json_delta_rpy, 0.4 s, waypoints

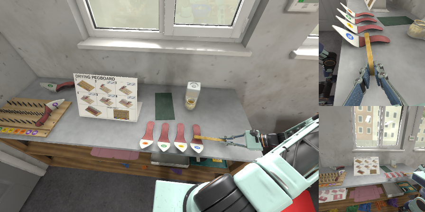R 393 -201 33, 22 77 -60, 95 -4 30, 13. Base. Head 6 49. Camera -2 143 757, 66 7 -75, 10 -99 0

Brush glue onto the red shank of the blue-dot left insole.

{"arm": {"position": {"x": -16.8, "y": 1.9, "z": -1.3}, "rotation": {"roll": -0.5, "pitch": 5.7, "yaw": 0.0}, "grip": 0.06}, "base": {"forward": 0.0, "left": -0.2, "turn_left": 0.0}, "head": {"pan": -0.2, "tilt": -0.1}}
